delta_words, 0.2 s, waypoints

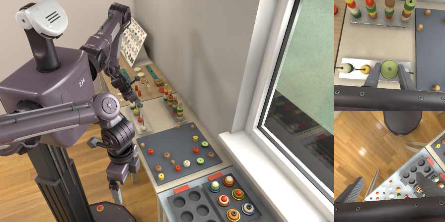R -123 688 477, 0 100 0, 27 0 96, 110. L -164 996 1245, 46 87 18, 37 0 -93, 35. Base. Camera 1166, 0 65 76, 100 0 0

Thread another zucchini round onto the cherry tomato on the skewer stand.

R right 0 tipaway 0 L left 6 down 3 away 6 ccw 1 close 5 B500500500
